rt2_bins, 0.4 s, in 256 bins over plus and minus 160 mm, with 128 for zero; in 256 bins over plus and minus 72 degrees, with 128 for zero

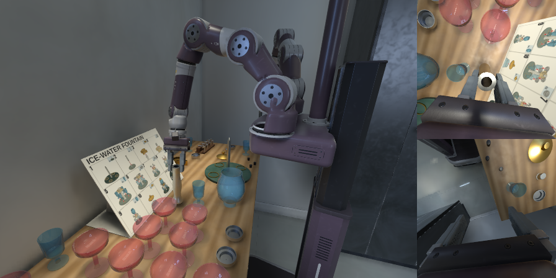R 194 -474 245, 0 1 -100, 100 4 0, 94. L 398 229 170, -8 23 -97, 93 36 1, 37. Base. Camera -31 761 507, 45 -84 -30, -88 -48 1

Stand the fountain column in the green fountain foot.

0 128 128 128 128 128 128 0 148 77 168 128 128 102 183 128 128 128
